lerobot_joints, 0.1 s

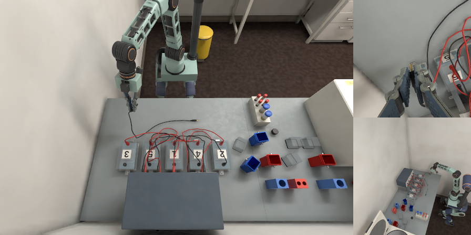R joints 26 6 0 93 3 63 -14, 496 -210 199, 30 -10 -95, 22 98 -3, 10. Torso joints 136. Base. Camera 890 13 889, -44 0 -90, 0 100 0
{"j1.pos": 25.9, "j2.pos": 6.0, "j3.pos": 0.5, "j4.pos": 93.1, "j5.pos": 2.6, "j6.pos": 62.6, "j7.pos": -14.2, "grip.pos": 7, "t1.pos": 136.3, "forward.pos": 0.0, "left.pos": 0.0, "turn_left.pos": 0.0}

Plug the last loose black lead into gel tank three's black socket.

{"j1.pos": 22.4, "j2.pos": 5.4, "j3.pos": 1.4, "j4.pos": 102.1, "j5.pos": -0.7, "j6.pos": 38.5, "j7.pos": -3.6, "grip.pos": 0, "t1.pos": 136.3, "forward.pos": 0.1, "left.pos": 0.1, "turn_left.pos": 0.0}
